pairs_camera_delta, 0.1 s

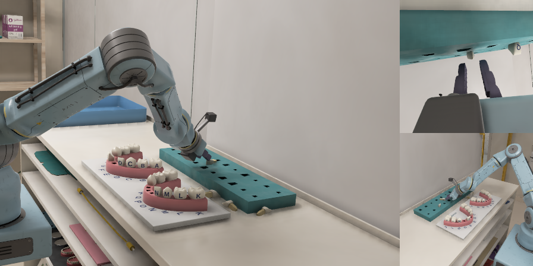R 18 67 1463, 46 46 76, -78 -19 59, 23. Base. Camera 471, 6 -97 -23

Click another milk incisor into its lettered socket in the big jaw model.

position x=+2 y=+1 z=+3 rotation rx=+0.0 ry=-0.5 rz=-0.1
